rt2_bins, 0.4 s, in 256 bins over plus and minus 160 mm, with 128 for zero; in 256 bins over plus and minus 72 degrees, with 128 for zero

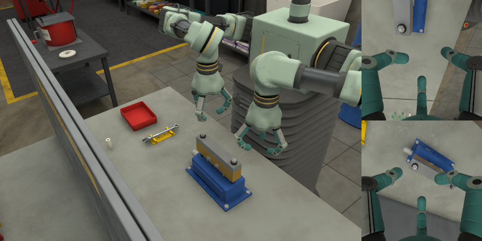R 458 51 255, 0 0 -100, 0 100 0, 59, tips 0 -47 147, 29 16 135, -29 16 135. L 419 232 227, 0 -1 -100, -81 -59 1, 59, tips 0 47 147, 29 -16 136, -29 -16 136. Base. Camera 893 621 777, -40 -69 -60, -83 55 -7

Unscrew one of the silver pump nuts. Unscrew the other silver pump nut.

0 130 126 120 128 128 128 197 128 140 119 123 125 128 133 125 128 135 122 123 128 128 126 197 128 116 119 123 131 128 133 131 128 128 128 128
